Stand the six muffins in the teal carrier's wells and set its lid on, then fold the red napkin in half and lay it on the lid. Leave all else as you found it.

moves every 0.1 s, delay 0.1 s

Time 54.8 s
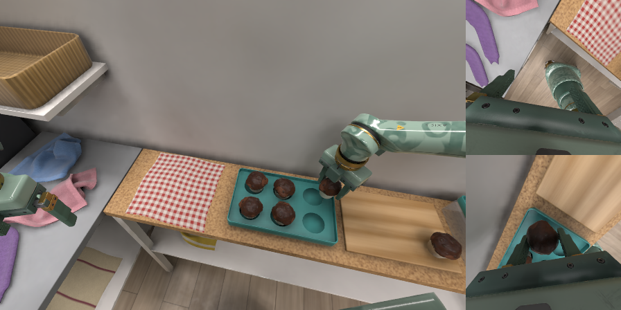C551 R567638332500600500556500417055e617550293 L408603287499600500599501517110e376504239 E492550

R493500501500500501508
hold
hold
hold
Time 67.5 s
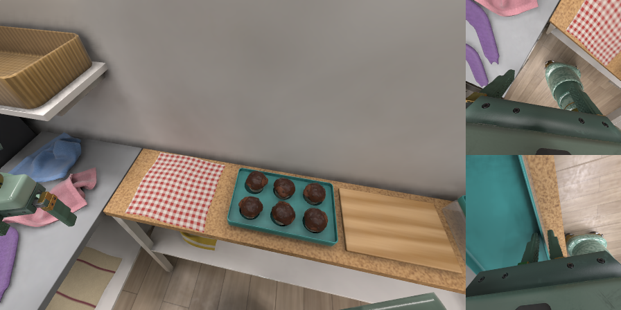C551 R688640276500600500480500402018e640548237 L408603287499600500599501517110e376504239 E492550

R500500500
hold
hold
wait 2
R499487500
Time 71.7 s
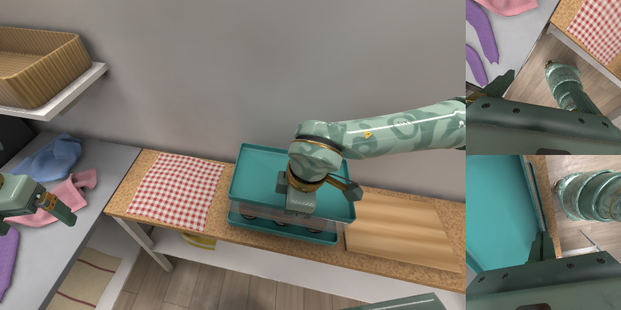C551 R534619304500600499481499402002e604548304 L408603287499600500599501517110e376504239 E492550

hold
R500499500
hold
R500501500502500500500
R501509499504499499500
R502518498505499499500
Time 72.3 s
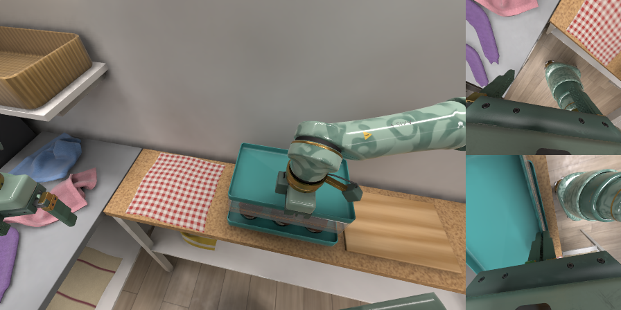C551 R534621305500600502481502402002e604549304 L408603287499600500599501517110e376504239 E492550

R501521498505500499500
R501519499506500499500
R501517499
R500514498503500500500
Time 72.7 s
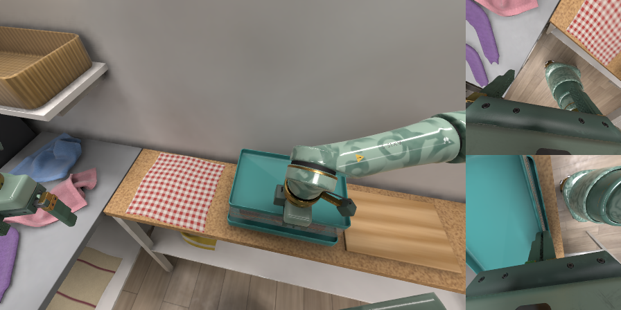C551 R534630304501600508481508402002e603554303 L408603287499600500599501517110e376504239 E492550

R499511496
R499507495
R499504498498500500500
R500502501496500501500
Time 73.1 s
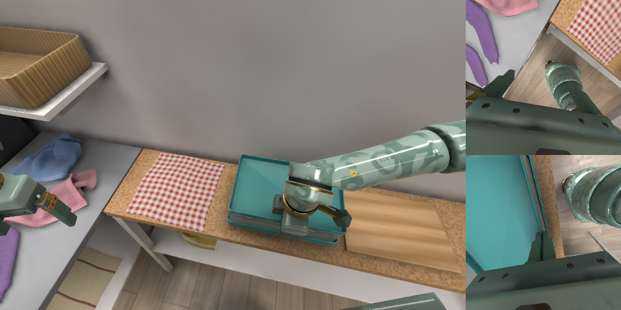C551 R534634303501600509481509402002e602557303 L408603287499600500599501517110e376504239 E492550

R501502504495500501500
R501502505495500501528
R501500504
hold
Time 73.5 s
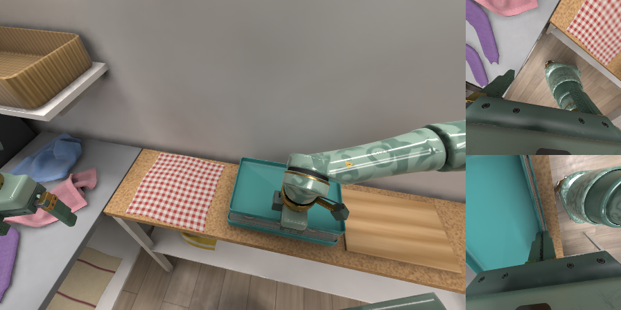C551 R534635305500600500481500402030e603557303 L408603287499600500599501517110e376504239 E492550

hold
R500499499
R500499499500500500500
hold
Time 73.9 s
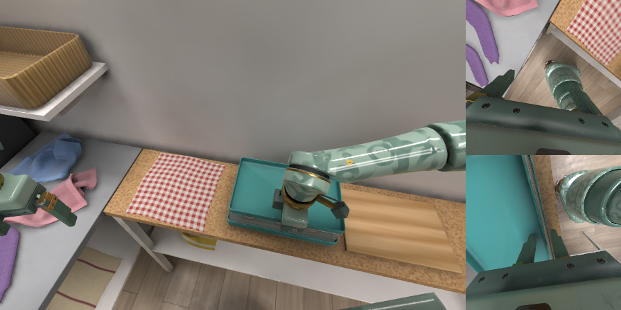C551 R534635304500600501481501402030e603557303 L408603287499600500599501517110e376504239 E492550

hold
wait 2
L497499499
L492498498500501501500
L486497496501502502500
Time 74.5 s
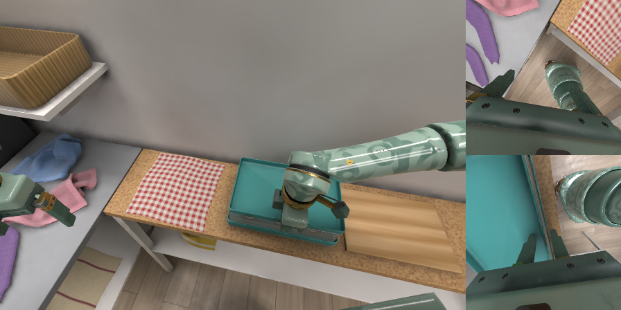C551 R534635304500600501481501402030e603557303 L406603286498600500599502516110e376504238 E492550

L481497494501502502500
L478498492501503502500
L476498490501504502500
L476500488500505502500
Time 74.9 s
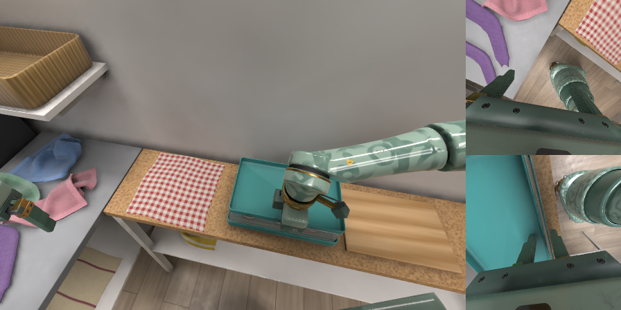C551 R534635304500600501481501402030e603557303 L397602283496600502599503511110e372507228 E492550

L477502486500506501500e491515472
L480505485499508500500e490521472
L485509485499511499500e491526475
L490513487499513498500e492530479
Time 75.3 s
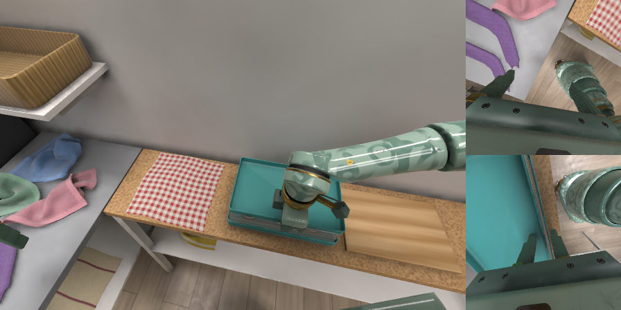C551 R534635304500600501481501402030e603557303 L389604276497600502600503498110e368515215 E492550

L497516489499516497500e493535483
Re498496502 L505518492498520497500e493539488
L512519497499522497500e495542496
Re500498501 L517520503499525497500e497541503
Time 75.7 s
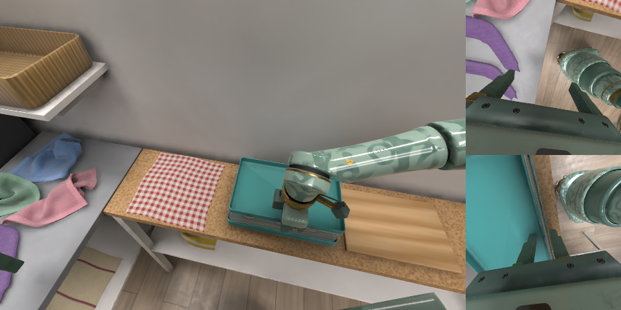C551 R534635304500600501481501402030e603556303 L391614274503600500594497465110e366532210 E492550

L521518507500528497500e499539510
L525516511500530498500e500537517
L526512514500532499500e502532524
L528509519501536501500e504528532
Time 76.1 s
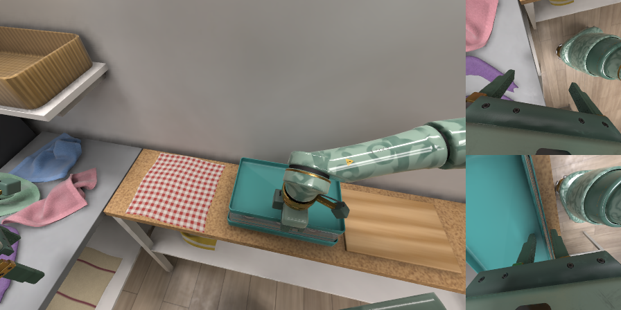C551 R534635304500600501481501402030e603555303 L401620278506600497572494431110e365548217 E492550

L526505520502535503500e505520533
L523502520502533504500e506514534
L519499519502531506500e507508534
L516497519502529507500e508503533
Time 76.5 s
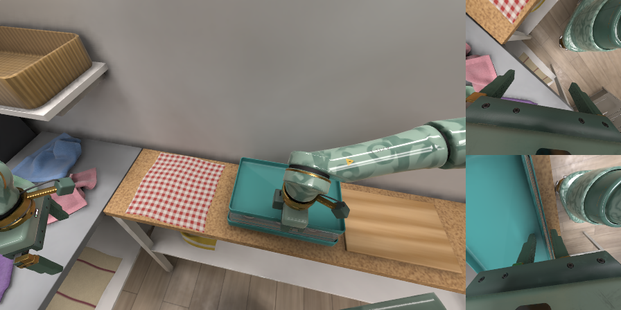C551 R534635304500600501481501402030e603555303 L411621288496600498522499402110e368555232 E492550

L513495518501527508500e507499530
L509494516501524508500e508497527
L506493514501520507500e507495522
L505493512501516507500e506495519
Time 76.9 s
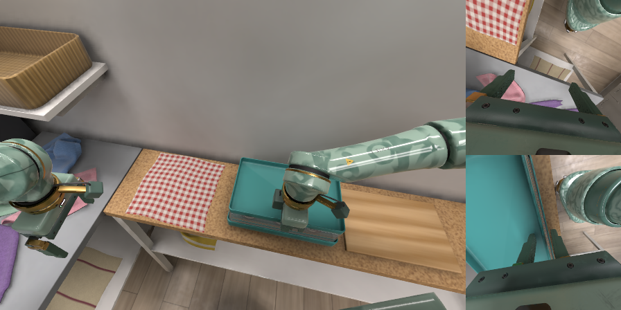C551 R534635304500600501481501402030e603555303 L415619295486599502490501400110e371554244 E492550

L503495509501512506500e505495515
L502496506500508504500e503496509
L501497503500505502500e502498505
hold
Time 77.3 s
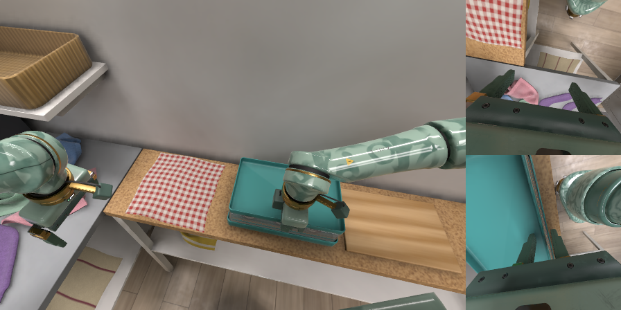C551 R534635304500600501481501402030e603555303 L416617298480598505476500403110e372552249 E492550

hold
hold
R500498500 L501500501
R497489502 L503504510
R492480505 L506509520
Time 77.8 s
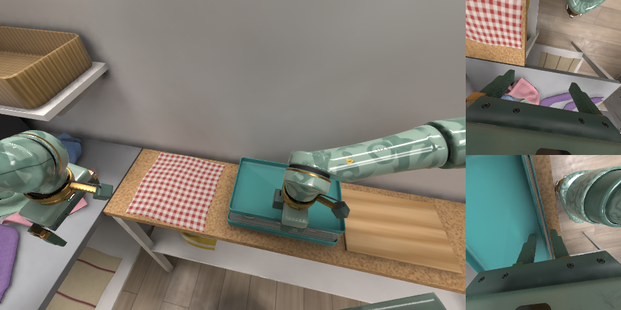C551 R534634305500600501481501402030e602554304 L416617299480598505476500403110e373553251 E492550

R479480512 L509514532
R467485520 L511518540501499500460
R461491524499501500500 L512520543501499500460
R458496525 L513520544501500500460
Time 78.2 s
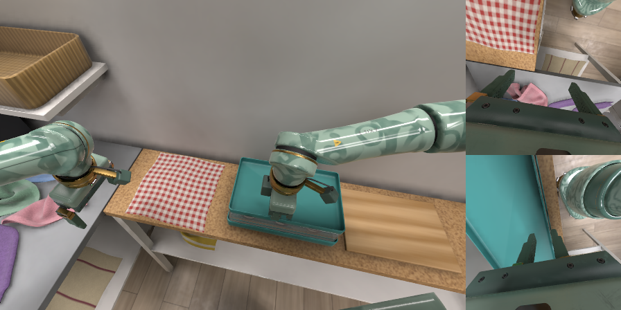C551 R521626312500600500480500402030e591552310 L421626316480598504477499403070e382558263 E492550

R458499525500501500500 L513519545501500500460
R459500525 L513519544
R459500525501501501500 L512521543
R459500525501501501500 L512524541502499500500
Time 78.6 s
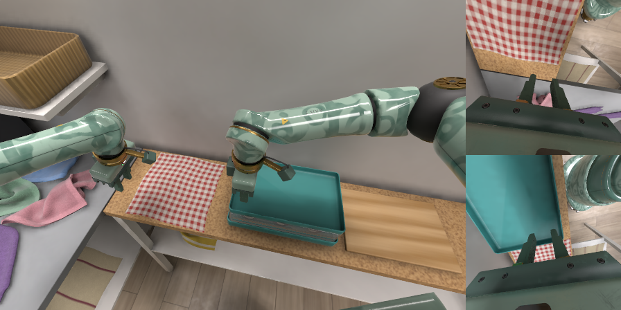C551 R502626323500600500479500402030e572553315 L426635336480598504477499403030e397565275 E492550

R460504525500501500500 L510525534
R461509524500501500500 L508523525
R469522519 L504515514
R478535513 L501507506
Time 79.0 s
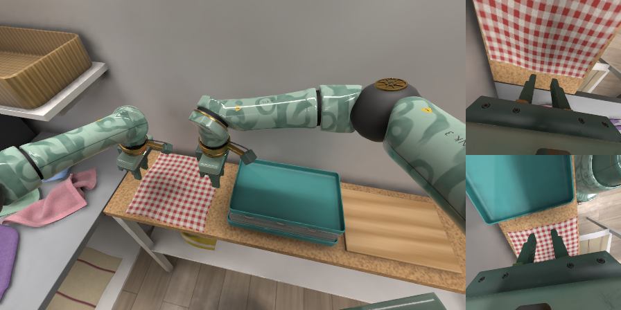C551 R485631333501600499478499403030e552556314 L429645347480598504478500402030e410570282 E492550

R488538508
R495534504
R499522501 L500499500
R500510500
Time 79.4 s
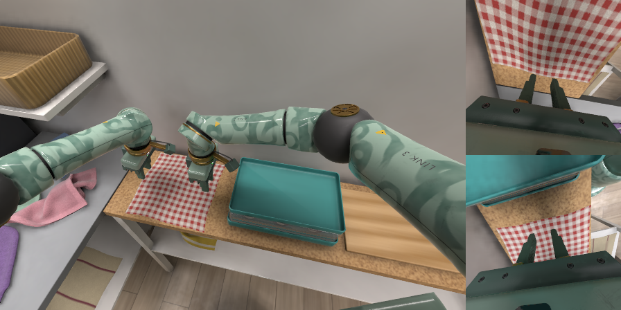C551 R481645335500600499478499402030e544565310 L429645347480598505478500402030e410570282 E492550

hold
hold
R501500500
hold
R501501500 L500501499
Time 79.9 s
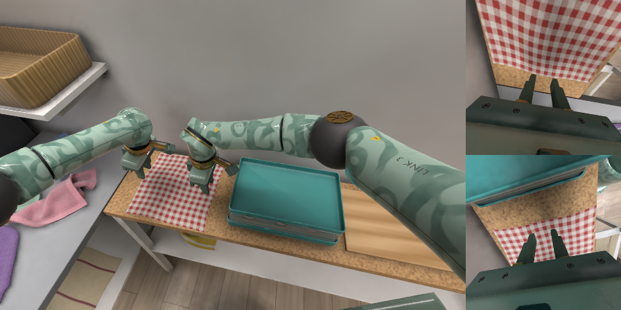C551 R482646335500600500478500402030e544565310 L429645348480598505478500402030e410570282 E492550

R502509500 L498508499500499500500
R503517500500499500500 L497515499
R502520500 L498518500500499500500
R501518500 L499517500
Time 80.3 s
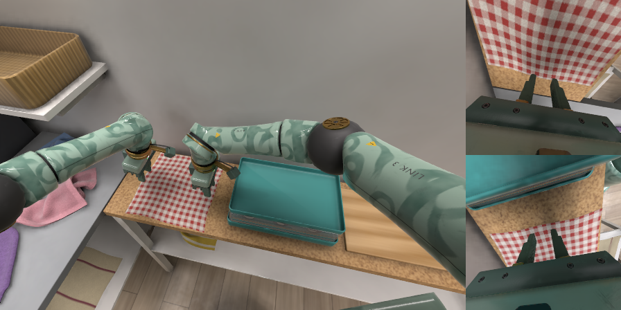C551 R482653336500600500479500402030e543569308 L428652347479598504479500402030e413573282 E492550

R500514500 L500513500
R500511499 L500510499
R500506499 L500505499
L500501500
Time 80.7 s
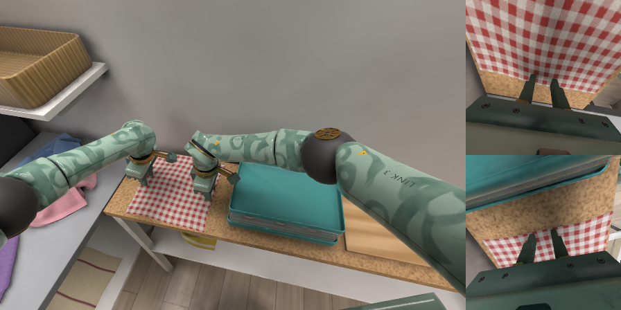C551 R482656336500600500479500402030e541571307 L428656347479598505479500402030e415575282 E492550

hold
hold
L500502500
R500504500 L500503500
L500502500
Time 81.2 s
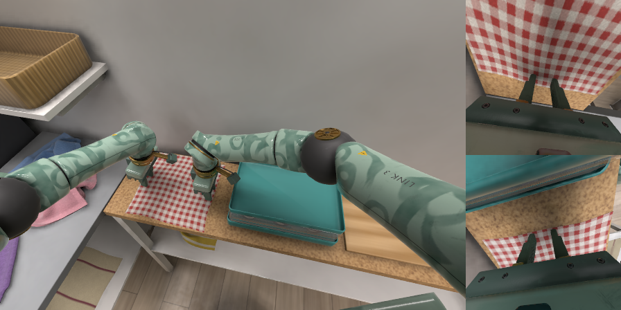C551 R482656336500600500479500402030e541571307 L428656348479598505479500402030e416575282 E492550

hold
hold
R500504500500500500496 L500502500500500500496
L500503500
R500504499500500500496 L500503500500500499496
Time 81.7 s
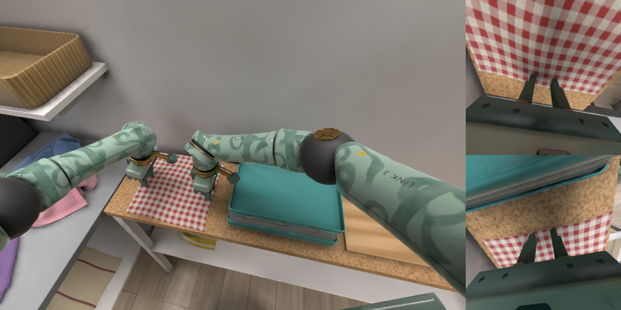C551 R482656336500600500479500402027e541571307 L428656348479598505479500402026e416575282 E492550

hold
R500504500500500500496 L500503501500500500496
hold
R500504500500500500496 L500503501501500500496
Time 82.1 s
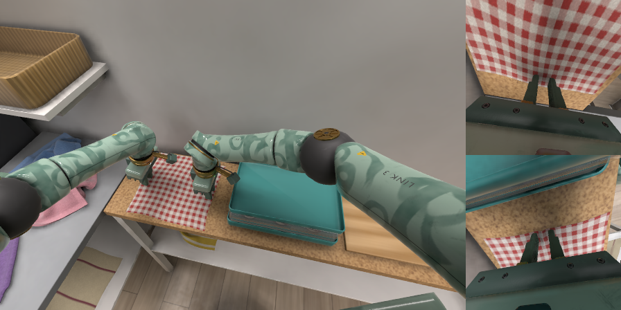C551 R482656336500600500479500402021e541571307 L428656348480598504479500402020e416575283 E492550

hold
R500504500500500500496 L500503501500500500496
hold
R501504501500500500496 L500503501501500500497
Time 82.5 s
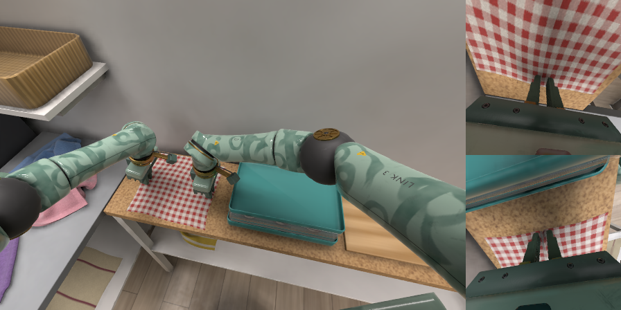C551 R482656336500600500479500402015e541571307 L428656348479598504479500402013e416575282 E492550

hold
R501504500500500500497 L500503501500499499497
hold
R501504500500500500497 L500503501500500500497
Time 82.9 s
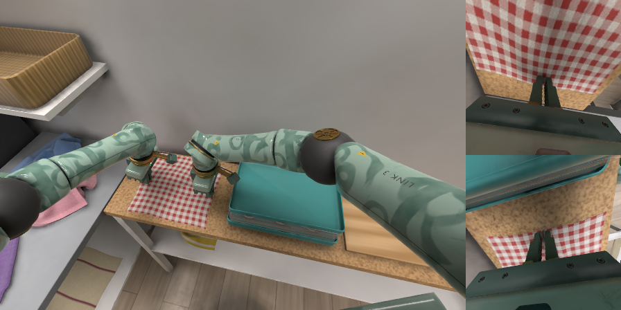C551 R482656336500600500479500402008e541571307 L428656348480598504480500402006e416575282 E492550

L500503501
R501504500500500500497
hold
hold
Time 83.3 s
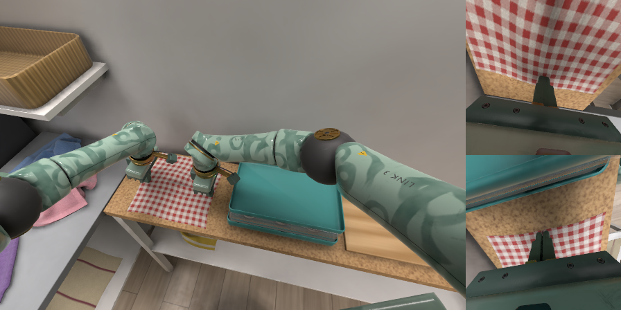C551 R482656336500600500479500402002e541571307 L428656348480598504479500402000e416575282 E492550

R501504500500500500506 L500498500500500497500
L500493500499500494530
L499492502499500491500
L499495504498500490500
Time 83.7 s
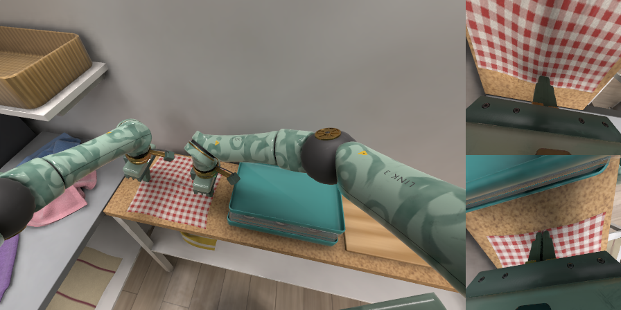C551 R482656336500600500479500402002e541571307 L428654348488599503479501402000e413574281 E492550

L499500503498500492500
L501505502499500495500
L500509501
L500510500
